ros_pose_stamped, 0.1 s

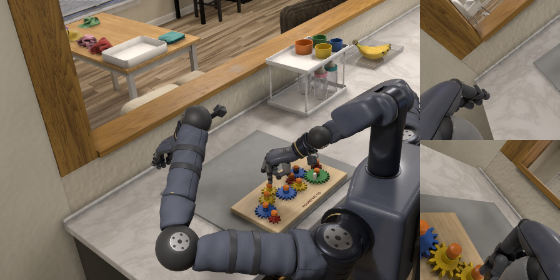R 474 -195 77, 26 14 -96, 83 47 29, 0, tips 21 44 80, 17 46 124, 6 43 75, -10 40 67, -22 39 60. L 535 160 322, 1 0 -100, -99 13 -1, 96, tips 15 12 123, 21 -106 124, 4 -106 125, -13 -107 122, -28 -104 102. Base. Camera -274 998 1109, 55 -66 -52, -80 -59 -10
right_pose: {position: {x: 0.4744, y: -0.1950, z: 0.0770}, orientation: {x: 0.500, y: 0.853, z: 0.127, w: 0.077}}
right_gripper: {position: 0.0000}
right_thumb: {thumb_x: 0.0211, thumb_y: 0.0441, thumb_z: 0.0802}
right_index: {index_x: 0.0175, index_y: 0.0461, index_z: 0.1240}
right_middle: {middle_x: 0.0058, middle_y: 0.0433, middle_z: 0.0746}
right_ring: {ring_x: -0.0103, ring_y: 0.0401, ring_z: 0.0666}
right_little: {little_x: -0.0224, little_y: 0.0387, little_z: 0.0598}
left_pose: {position: {x: 0.5345, y: 0.1604, z: 0.3217}, orientation: {x: -0.658, y: 0.753, z: -0.004, w: 0.002}}
left_gripper: {position: 0.0960}
left_thumb: {thumb_x: 0.0151, thumb_y: 0.0120, thumb_z: 0.1231}
left_index: {index_x: 0.0211, index_y: -0.1057, index_z: 0.1242}
left_middle: {middle_x: 0.0040, middle_y: -0.1062, middle_z: 0.1253}
left_ring: {ring_x: -0.0125, ring_y: -0.1069, ring_z: 0.1215}
left_little: {little_x: -0.0281, little_y: -0.1044, little_z: 0.1022}
base: {forward: 0.0000, left: 0.0000, turn_left: 0.000}

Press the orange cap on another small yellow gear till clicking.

right_pose: {position: {x: 0.4754, y: -0.1979, z: 0.0678}, orientation: {x: 0.504, y: 0.854, z: 0.112, w: 0.065}}
right_thumb: {thumb_x: 0.0213, thumb_y: 0.0445, thumb_z: 0.0803}
right_index: {index_x: 0.0166, index_y: 0.0503, index_z: 0.1255}
right_middle: {middle_x: 0.0059, middle_y: 0.0434, middle_z: 0.0752}
right_ring: {ring_x: -0.0104, ring_y: 0.0401, ring_z: 0.0665}
right_little: {little_x: -0.0224, little_y: 0.0389, little_z: 0.0601}
left_pose: {position: {x: 0.5399, y: 0.1592, z: 0.3199}, orientation: {x: -0.658, y: 0.753, z: -0.002, w: 0.001}}
base: {forward: 0.0001, left: 0.0000, turn_left: 0.001}
